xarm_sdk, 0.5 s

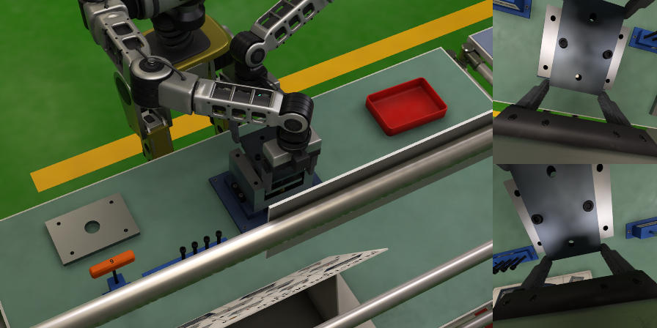R 564 -70 1066, 0 0 -100, 12 99 0, 92. L 418 -53 1068, 22 -2 -98, -11 -99 0, 92. Base. Camera 1295 -699 2374, -49 35 -80, 56 83 2
right.set_servo_cartesian([563.8, -69.6, 1066.0, -179.9, -0.2, 173.4])
right.set_gripper_position(709)
left.set_servo_cartesian([418.1, -53.1, 1067.5, -180.0, -12.7, -6.3])
left.set_gripper_position(709)
base.move(0.0, 0.0, 0.0)

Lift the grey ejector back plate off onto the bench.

right.set_servo_cartesian([532.4, -125.6, 1083.6, -179.8, 0.0, 161.7])
right.set_gripper_position(631)
left.set_servo_cartesian([393.0, -80.5, 1084.2, -179.8, -13.0, -17.5])
left.set_gripper_position(631)
base.move(-0.1, 0.0, 0.0)
